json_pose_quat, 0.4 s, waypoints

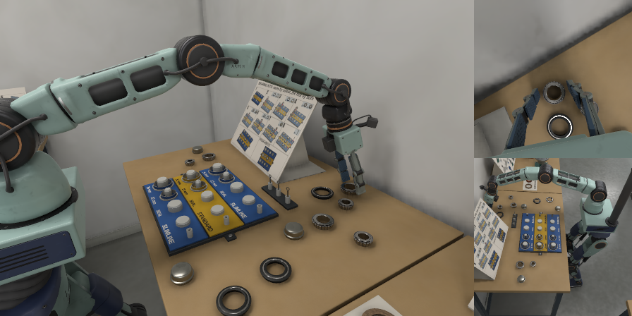R 794 -84 20, 29 -9 -95, -27 -96 1, 68. Base. Camera 188 -591 435, 39 83 -40, 89 -45 -6
{"arm": {"position": [0.794, -0.084, 0.020], "rotation": [0.023, 0.979, -0.134, 0.149], "gripper": 0.068}, "base": [0.000, 0.000, 0.000]}

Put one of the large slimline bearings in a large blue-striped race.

{"arm": {"position": [0.794, -0.084, 0.019], "gripper": 0.046}}
